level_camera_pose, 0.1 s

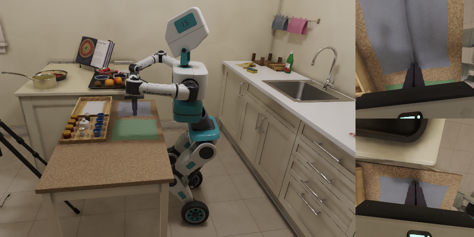R -304 730 1791, 0 100 0, 99 0 16, 2. L -267 730 1557, 0 100 0, 99 0 16, 2. Base. Camera 744, 2 44 90, 100 -4 0
R424683698500600500599500516002 L433682639500600500599500516002 B500500500

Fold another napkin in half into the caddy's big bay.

R424681698500600499599500516000 L433681639500600500599500516000
